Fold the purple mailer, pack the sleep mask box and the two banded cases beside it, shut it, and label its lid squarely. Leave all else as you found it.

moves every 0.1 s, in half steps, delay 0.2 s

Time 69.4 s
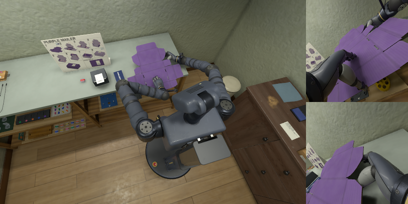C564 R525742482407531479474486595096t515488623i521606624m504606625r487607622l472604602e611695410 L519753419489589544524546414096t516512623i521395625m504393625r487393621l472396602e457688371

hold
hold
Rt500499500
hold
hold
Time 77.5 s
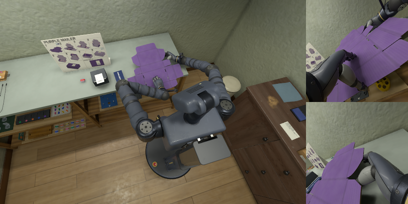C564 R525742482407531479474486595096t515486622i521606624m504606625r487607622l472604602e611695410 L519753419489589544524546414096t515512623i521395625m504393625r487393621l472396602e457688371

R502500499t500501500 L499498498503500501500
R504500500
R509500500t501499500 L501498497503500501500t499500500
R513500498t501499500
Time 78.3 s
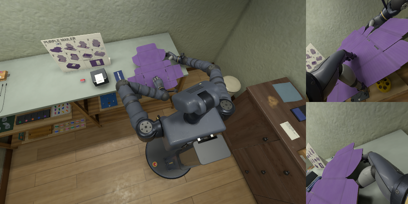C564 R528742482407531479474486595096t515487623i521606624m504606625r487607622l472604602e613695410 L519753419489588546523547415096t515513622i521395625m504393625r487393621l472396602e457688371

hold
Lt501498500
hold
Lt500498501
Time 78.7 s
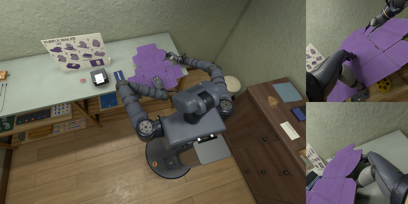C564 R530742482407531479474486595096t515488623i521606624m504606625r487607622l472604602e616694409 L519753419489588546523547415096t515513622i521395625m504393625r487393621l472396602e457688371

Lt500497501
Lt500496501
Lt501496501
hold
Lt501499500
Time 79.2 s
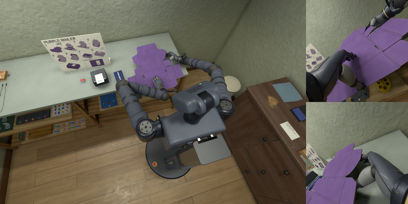C564 R530742482407531479474486595096t515488623i521606624m504606625r487607622l472604602e616694409 L519753419489588546523547415096t515510623i521395625m504393625r487393621l472396602e457688371

Rt501500500
Lt500499500
Lt500499500
hold
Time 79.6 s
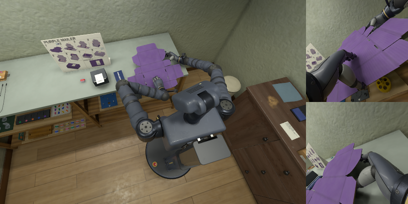C564 R530742482407531479474486595096t515488623i521606624m504606625r487607622l472604602e616694409 L519753419489588546523547415096t516509623i521395625m504393625r487393621l472396602e457688371

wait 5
Lt500500501
Lt499502500
Lt499503500
Rt499500500 Lt500503499
hold
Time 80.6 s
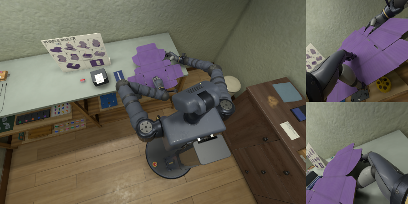C564 R530742482407531479474486595096t516488623i521606624m504606625r487607622l472604602e616694409 L519753419489588546523547415096t515510623i521395625m504393625r487393621l472396602e457688371

Lt500501500
hold
hold
hold
L500492496487494495500e496484500
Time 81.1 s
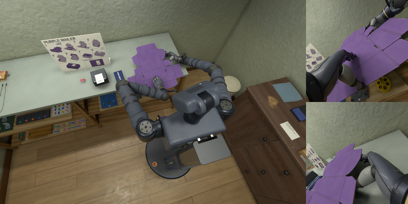C564 R530742482407531479474486595096t515488623i521606624m504606625r487607622l472604602e616694409 L519753419489588546523547415096t515513623i521395625m504393625r487393621l472396602e457688371

L504484494472490489500e492478497
L505478497470494488500e488476494
L510476506471498490500e489472496
L525478519474500492500
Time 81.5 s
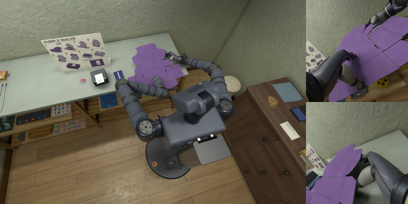C564 R530742482407531479474486595096t515488623i521606624m504606625r487607622l472604602e615694409 L520752418491593537528538412096t515512623i521395625m504393625r487393621l472396602e457686371

R499498503 L537484531480502494500
R489500505500498500500 L537496531488502497500
R477500507500496500500 L525502524495500498500
R468500507500496500500 L512504512
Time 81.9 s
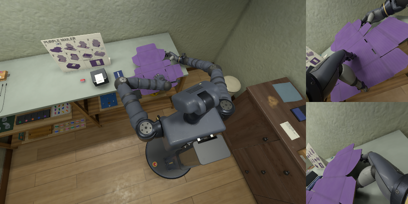C564 R530742482407531479474486595096t515488623i521606624m504606625r487607622l472604602e615695409 L525748421497598518531518407096t515512623i521395625m504393625r487393621l472396602e458682372

R466500507500496500500t501500500 L502504504
R469500508500496500500
R471500509500496500500 L500502500
R483502506 L499506503497500499500
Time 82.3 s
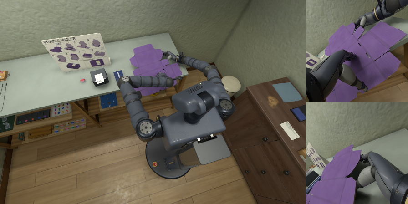C564 R524742484408531476471486595096t515488623i521606624m504606625r487607622l472604602e607697410 L528748424498599516531516406096t515512623i521395625m504393625r487393621l472396602e461683374

R494500501 L498510505496500500500
R500498500 L498512505494500501500
L500516504494498501500m501499501
L500520504491498500500
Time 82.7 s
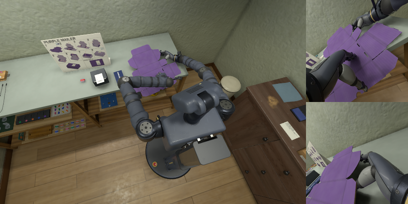C564 R520742485408531474469486594096t515488623i521606624m504606625r487607622l472604602e600700409 L528749425498599515531515406096t515512623i521395625m504394625r487393621l472396602e461683374

L497524504490500498500e505502502
Rt505499500 L497526504488502499500e503502501
L497528504486502498500m502498502
Rt508498500 L499532503485500496500m502497502
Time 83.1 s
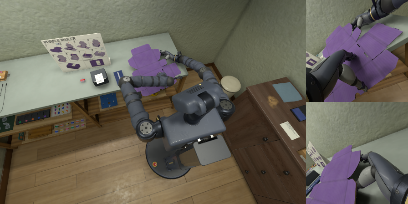C564 R521742484408531474469486594096t511489623i521606624m504606625r487607622l472604602e600700409 L528749425497599513532514406096t515512623i521395625m503395624r487393621l472396602e463683374

Rt510497500 L498536501
Rt511497499
Rt513496499 L496534502
Rt515496499 Lm503497503
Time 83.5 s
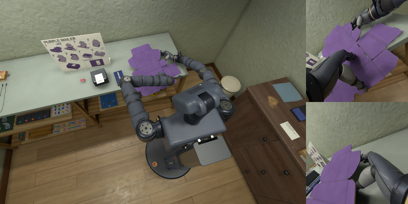C564 R521742484408531475469485594096t509490623i521606624m504606625r487607622l472604602e600700409 L528750426496599512532513406096t515512623i521395625m503395624r487393621l472396602e464683374

Ri501499500
Rt512496499 Lm503496503
Rt513496499
Ri500501500
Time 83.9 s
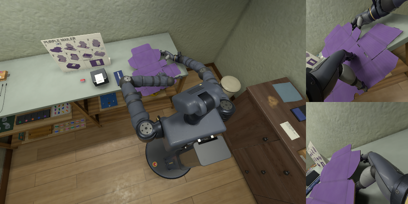C564 R521742484408531475469484594096t509490623i521605624m504606625r487607622l472604602e600701409 L528750426495599513532514406096t515512623i521395625m503395624r487393621l472396602e464683375

Rt516496499
Rt509496499 Lm504495503
Rt513496499
Rt507497499 L496536502m504494502
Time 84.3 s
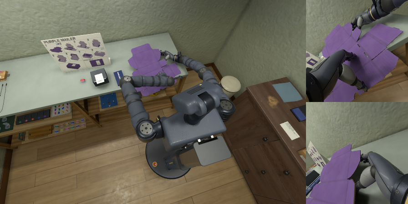C564 R521742484408531475469484594096t509490623i521606624m504606625r487607622l472604602e600701409 L528750426495599513532514406096t515512623i521395625m503395625r487393621l472396602e464683375

R500502500t512496499 L499536498 B502500500
R501502493t511496499 L501536493 B505500500
R504502489t511496499 L501534488 B508500500
R504502485 L501534484 B511500500
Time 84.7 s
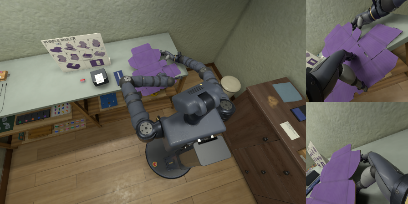C564 R521741484408531475469484594096t507490622i521606624m504606625r487607622l472604602e600700409 L528750425495599513532514406096t515512623i521395625m504394626r487393621l472396602e464683375

R504502480t510495499 L504534480m504495500 B513500500
R506502480t511495499 L503534479 B514500500
R507502477i499500500 L505534478 B514500500
R507500477t511496499 L504534476 B514500500
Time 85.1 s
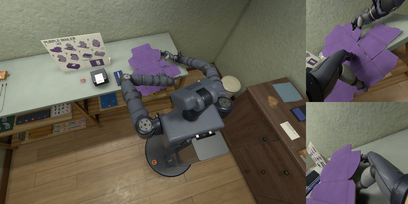C564 R521742484408531475469484594096t506490622i521606624m504606625r487607622l472604602e607697414 L528750425495599513532514406096t515512623i521395625m504394626r487393621l472396602e462683379

R505500478 L504534476m504494501e499510498 B514500500
R506502480e535494494 L503532479 B513500500
R505502482i501500500 L503532483m504494501 B511500500
R503502488 L503532488 B509500500
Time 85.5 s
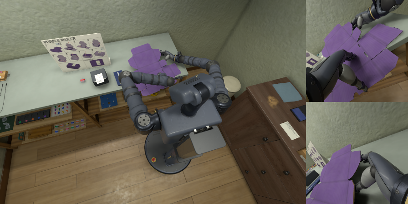C564 R521741484408531475469484594096t506489621i520606624m504606625r487607622l472604602e613695420 L528750425495599513533514406096t515513623i521395625m504394625r487393621l472396602e461684385

R501500493t511497500 L500532491 B506500500
R500502496t511498500i501501500 Lt500499501 B504500500
Lm504493501
R497502504t511499500
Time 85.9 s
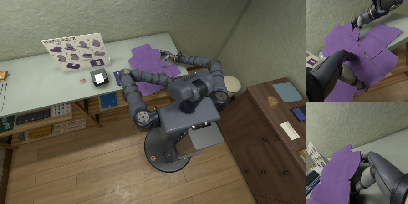C564 R521742485408531475469485594096t507488621i521605624m504606625r487607622l472604602e617695423 L528750425495599512533513406096t515513623i521395625m504394625r487393621l472396602e461684389

Lt500498501
Rt501502501
Rt503502501 Lm501500501
Rt502502501 Lt501497501m501502501
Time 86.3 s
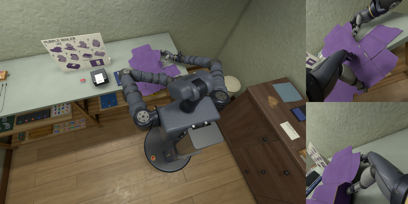C564 R521741485408530474469486594096t515487621i521605624m504606625r487607622l472604602e617695423 L528751426496599511532512406096t515513623i521395624m506388625r487393621l472396602e461684390

Rt505502501i502502499 Lm500503501
Rt504502501 Lm500505501
Rt503503501 L496524502m500506502
Rt503503501i501504499 Lt501496501m500507502
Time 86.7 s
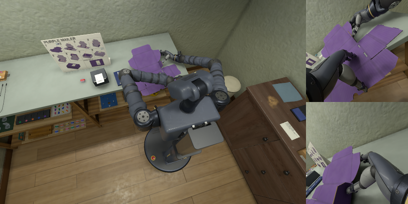C564 R521741485408530474469486594096t515487622i521604625m504606625r487607622l472604602e617694423 L528751426496599510532511406096t515513623i521395624m506387624r487393621l472396602e460684390

R499504503500500500500 L499502503500500500500i500498499m500508502
Lm500509503
Ri501503499 Lm499509502
Rt501501500 Lt501497501i500498499m500508502
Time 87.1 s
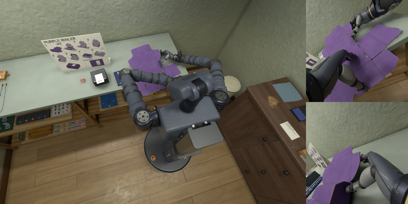C564 R521741485408530474469486594096t518489623i521606624m504606625r487607622l472604602e617694423 L528750426495599513532514406096t515512623i521396625m505390625r487393621l472396602e461684390

Rt500501500 L498506496499500498500
R498502501t501501500 L496502491509500500500m500509502
Rt500501500i500499500 L496504491520500504500m500508502
Rt501501500 L498506490525500506500
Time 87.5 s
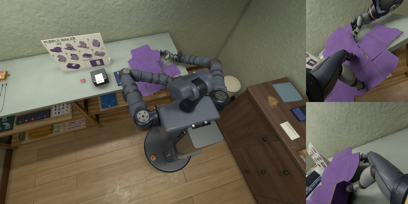C564 R521741485408530474469486594096t518490622i522608623m504606625r487607622l472604602e617694423 L528750426495599514532515406096t516510623i521398625m505393626r487393621l472396602e461684390

Rt499501500i499498500 L501506493525500506500t499500500
Rt500499501i499499501 L502506495523500507500t499501500m499500500e524506509
R494502501500498500500t498497501 L500506496518500505500t499501499m499496499
R483502501500494500500t500497500 L501504497511500504500t499501499m499495498
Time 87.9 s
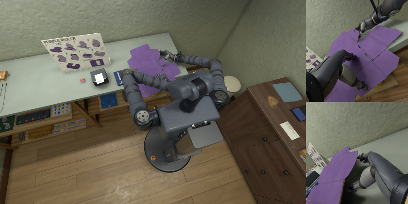C564 R520741485408530474469486594096t518490623i521606624m504606625r487607622l472604602e617694423 L528750425490594534531535411096t516510624i521398625m504400627r487393621l472396602e465686391

R476502500500492500500t498499500 L499504498505500502500t499501499m500496499
R474502501499492498500t498500500 Lm500497499
R475502503499492498500 Lt500499500
R475500503500490500500
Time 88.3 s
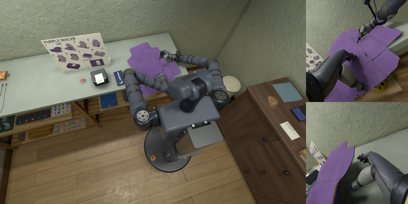C564 R517742485409530470465486592096t517488623i521606624m504606625r487607622l472604602e613695424 L528751425489592539530540413096t515511623i521398625m504395626r487393621l472396602e466687392

R476502500500490500500 Lt500498501
R476502500500492500500 L500500500t500497501
R480500501502494499500
R491500500
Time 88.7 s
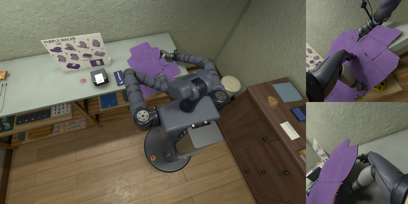C564 R511742485412530463458486590096t515488623i521606624m504606625r487607622l472604602e605695425 L528751425489592539530540413096t515510623i521398625m504393625r487393621l472396602e466687392

R500500500500500500500
hold
R500500500 Lt501499500
hold
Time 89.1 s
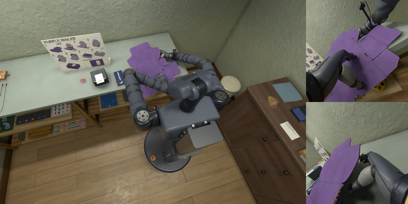C564 R510742485413531462456486589096t515488623i521606624m504606625r487607622l472604602e601696424 L528751425489592539530540413096t515509623i521398625m504393625r487393621l472396602e466687392

hold
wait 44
R494500496500498500500 L497496504487498495500
R489502492500494500500 L494492505472496491500
R490502494 L492490506468498489500
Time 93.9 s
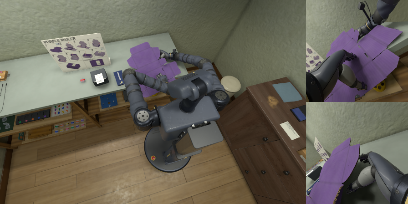C564 R510742485413531462456486589096t515488623i521606624m504606625r487607622l472604602e601696424 L528751425489592537530539413096t516508623i521398625m504393625r487393621l472396602e466687392

L496492506469500490500t500501500e473484491
L499496507472500491500t499504500e479486492
L499502507476500491500
R500500500 L498510505480500494500m501500501
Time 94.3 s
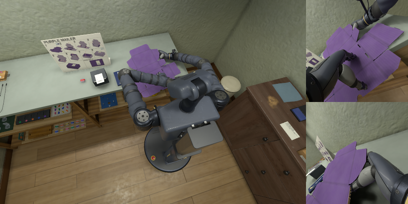C564 R508742484414531460454486588096t514488623i521606624m504606625r487607622l472604602e599697424 L527749426496599515533516407096t516509623i521397625m503393625r487393621l472396602e460684389

Rt503499500 L496514506478500495500t500501500
Rt505499500 L498518505475502494500
L498522505474502492500m502500502
Rt508499500 L498526501
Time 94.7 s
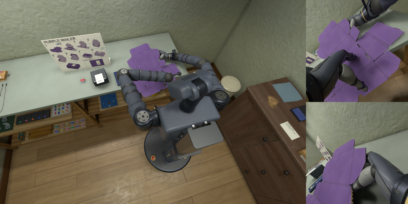C564 R508742484414531460454485588096t511489623i521606624m504606625r487607622l472604602e599697424 L527748426500600502534502406096t515512623i521397625m503394624r487393621l472396602e458683388

Rt509499500 L497530499487500495500
Rt510500501 L499530498m503498502
hold
Rt508498500
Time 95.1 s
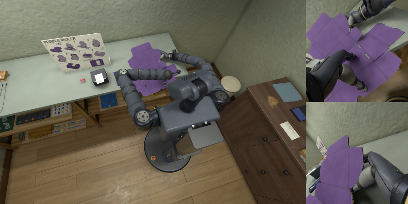C564 R508742484414530460454485588096t513489623i521606624m504606625r487607622l472604602e599697424 L527748427502600496535496406096t515512623i521397625m503395624r487393621l472396602e457683388

hold
Rt507497499 Lm503497503
hold
Lm503496502
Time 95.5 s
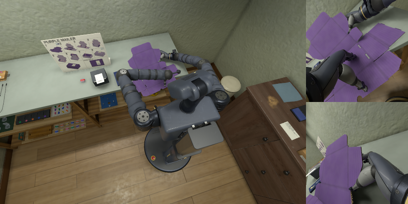C564 R509742484414530460454485587096t516489623i521606624m504606625r487607622l472604602e599697424 L527748427501600496535496406096t515512623i521397625m503395624r487393621l472396602e457683388

Lm503496502
Rt506496499 Lm503495501
hold
Rt505496499
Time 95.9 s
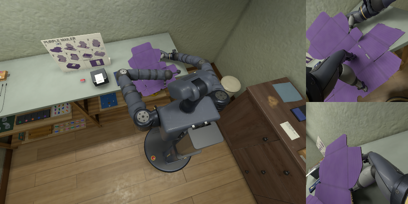C564 R508742484414530460454485587096t517489623i521606624m504606625r487607622l472604602e599697424 L527748427501600497535496406096t515512623i521397625m504395626r487393621l472396602e457683388

Rt504497499 Lm504494501
Rt503497499
R500502500496500497500
R509498491494500492500t503497499
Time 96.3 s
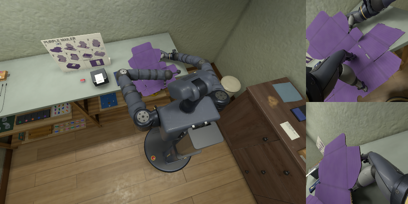C564 R508742484414530460454485587096t517488623i521606624m504606625r487607622l472604602e599697424 L527748427501600497535496406096t515512623i521397625m504395626r487393621l472396602e457683388

R516494483493500486500 L501528497489502496500m503493500
R519490475492500479500t503495498 L503530496
R519488471495500476500t503493497e546440504 L503532496492502497500
R518490469500500476500t503492497 L501534497500502500500e503510501
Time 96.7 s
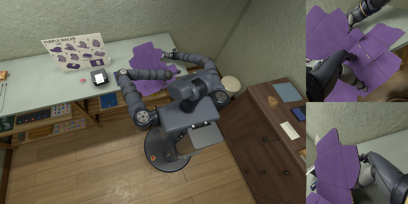C564 R510740481416535459453491588096t516491624i521606624m504606625r487607622l472604602e603692425 L527748427501600497535497406096t515512623i521397625m504394626r487393621l472396602e457683388

R516494468502500477500t505491497 L502538495505502502500
R513496467509500478500t503491497 L502542495513502505500
R511500464515500480500t503491497 L501544493521502508500
R506504462516498482500t504490496 L504546494524502509500
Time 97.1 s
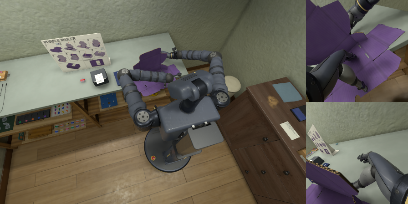C564 R514738473423551461454497589096t517492624i521606624m504606625r487607622l472604602e614677425 L527750426496599509535510407096t515513623i521397625m504392625r487393621l472396602e460684389

R505512460516498482500t501485494 L503544492524502509500i501497499m502501501e528526509
R503518459517498481500t498479492 L501542493524502509500m501504501
R503520461518500478500t496473490 L500540496522500509500i502499500m501505502
R503526465516500477500t494468489 L499536498517500507500m500507502
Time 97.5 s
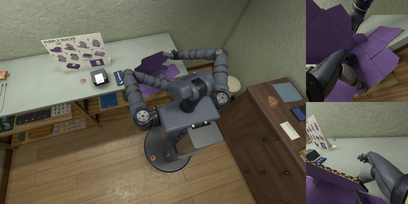C564 R516737469429563468454493588087t524504627i521606624m504606625r487607622l472604602e618672424 L527754426489595530533532411096t514513623i520394624m506385625r487393621l472396602e465687391

R504530467514498478500t493463487 L497532504510500506500t503498501i502500500m499508502
R501530471511498481500t493461485 L496526506501500502500m499509502
R501526475507498486500t495460483 Lt504494502i501503501m498511502
R502522481503498492500t496464483 L494520507t504492503i500504502m498512502
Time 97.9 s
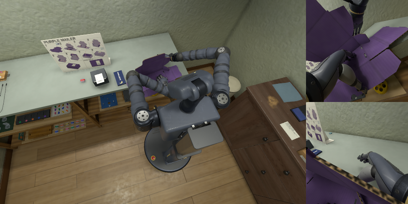C564 R517739465439576477454489588091t521501626i521606624m504606625r487607622l472604602e619667423 L528757425483588545530548417096t513517621i522391623m506386624r487393621l472396602e471692393

Rt497467484 Lt505490504m498512502
Rt496467484 Lt505489504i500504501m498513502
Rt497471485 Lt506488505i500504502m497512503
Lt506487504m497512503
